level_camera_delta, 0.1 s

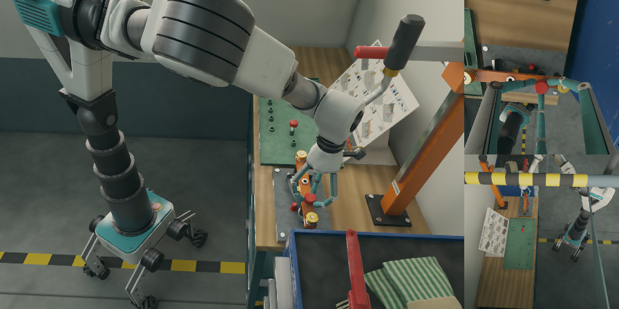R 226 677 485, 0 100 0, -44 0 -90, 28, tips 0 -20 199, 16 11 199, -20 10 200. Base. Camera 1583, 1 72 69, 100 -2 0

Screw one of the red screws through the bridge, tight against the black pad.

R499500499500454500501t500499499i501501499m499501499 B500500500
